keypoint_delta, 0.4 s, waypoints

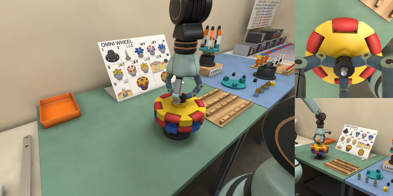R 99 239 391, 0 100 0, 58 0 -81, 31, tips 0 -24 132, 21 11 132, -20 11 132. Base. Camera 376, -1 51 86, 100 2 0

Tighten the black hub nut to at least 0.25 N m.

R500498500503500497497500503t500498500i500501500m499500500
